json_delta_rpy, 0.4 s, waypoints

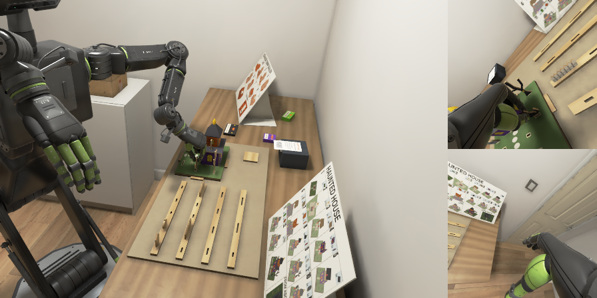R 534 -227 428, 0 0 -100, 100 0 0, 96, tips 15 -12 123, 21 106 124, 4 106 125, -13 107 122, -28 104 102. L 359 382 71, -6 20 -98, -88 -48 -4, 0, tips 15 -40 125, 16 -56 126, 6 -44 69, -10 -41 61, -22 -41 55. Base. Camera 1039 -524 806, -45 73 -52, 83 56 7

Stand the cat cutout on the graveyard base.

{"right": {"position": {"x": -0.2, "y": 0.2, "z": 0.1}, "rotation": {"roll": 0.0, "pitch": -0.1, "yaw": 0.0}}, "left": {"position": {"x": -0.1, "y": -0.3, "z": -5.6}, "thumb": {"thumb_x": 1.1, "thumb_y": -4.7, "thumb_z": -1.5}, "index": {"index_x": 0.6, "index_y": 4.4, "index_z": -1.4}, "middle": {"middle_x": -0.1, "middle_y": 0.2, "middle_z": 0.2}, "ring": {"ring_x": -0.1, "ring_y": 0.7, "ring_z": 0.3}, "little": {"little_x": 0.3, "little_y": 0.0, "little_z": -0.1}}, "base": {"forward": 0.0, "left": 0.2, "turn_left": 0.0}}
